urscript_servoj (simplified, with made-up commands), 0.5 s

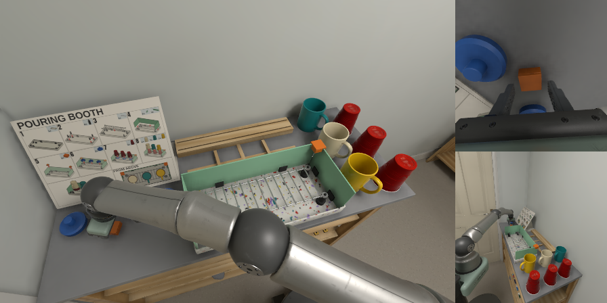R joints 3 68 5 40 2 54 -18, 833 8 36, 32 10 -94, -28 96 0, 55. Torso joints 520. Base. Camera 412 101 682, 22 -58 -78, -94 -35 -1
servoj([0.0475, 1.1875, 0.0897, 0.6895, 0.0274, 0.9388, -0.3216])
rq_move(127)
set_torso([0.520])
set_base([0.000, 0.000, 0.0000])

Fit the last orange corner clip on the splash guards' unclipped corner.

servoj([0.0449, 1.2177, 0.0892, 0.6713, 0.0270, 0.9261, -0.3217])
set_base([0.000, 0.000, -0.0002])
